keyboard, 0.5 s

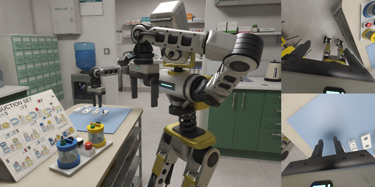R -284 394 1235, 0 100 0, -89 0 46, 34. L 8 188 651, 0 100 0, -53 0 84, 110. Base. Camera 520, 0 25 97, 100 1 0

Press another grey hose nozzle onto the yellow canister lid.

R> d8 f28 w109
